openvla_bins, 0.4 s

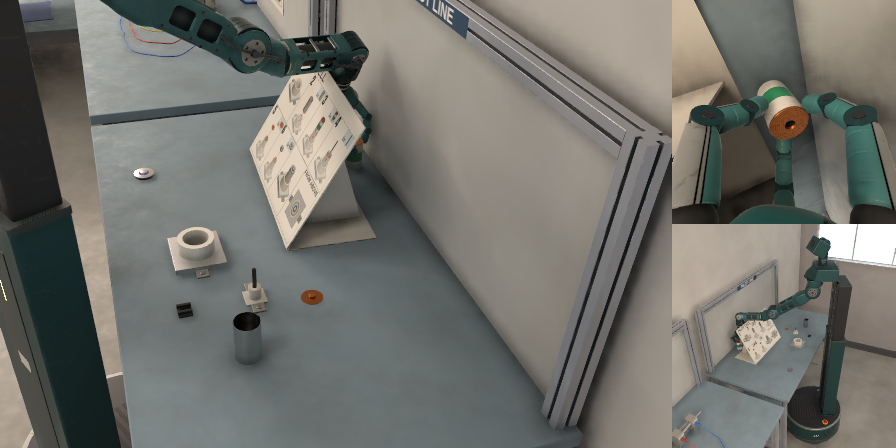R 40 -191 1706, 30 80 52, 85 3 -53, 41, tips 0 -27 153, 26 15 153, -25 14 153. Base. Camera 887, 4 -82 -58

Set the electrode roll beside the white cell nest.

129 125 117 126 129 131 39 128 136 125 117 121 123 137 123 123 128 128 128
